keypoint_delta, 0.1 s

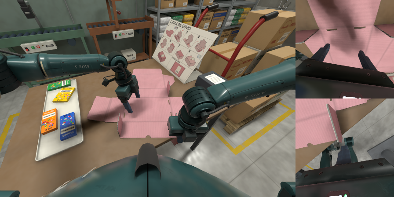R 122 411 186, 0 100 1, 100 0 2, 0. L -65 399 360, 21 98 -5, 29 -1 96, 90. Base. Head 0 46. Camera 451, 0 72 70, 100 0 0

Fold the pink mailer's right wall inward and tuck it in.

R500500500 L524503498491498511527498503 B500500500
